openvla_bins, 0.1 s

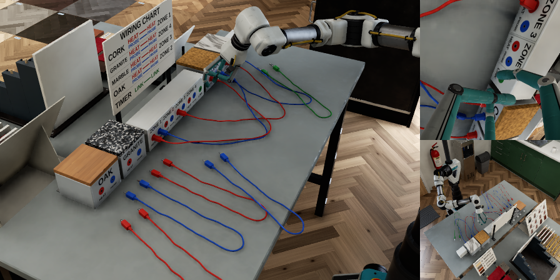R 13 -186 1597, -37 51 78, -69 -71 13, 38, tips 0 37 173, 17 10 200, -17 10 200. Base. Camera 936, 0 -78 -62

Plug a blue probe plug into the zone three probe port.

137 120 140 127 135 133 56 128 128 128 128 128 128 128 128 128 128 128 128
